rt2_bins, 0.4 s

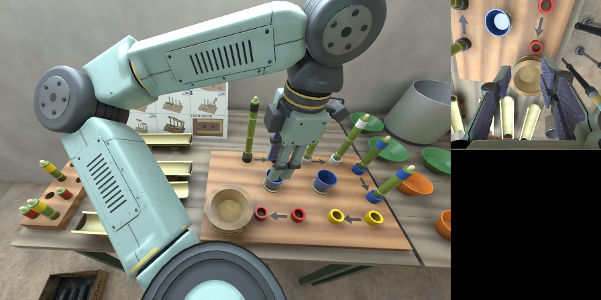R 451 -149 219, 0 6 -100, -100 0 0, 41. Base. Head -8 48. Camera 234 -11 519, 66 -9 -74, -14 -99 0

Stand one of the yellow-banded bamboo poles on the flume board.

0 134 205 123 131 128 128 169 128 128 128 128 128
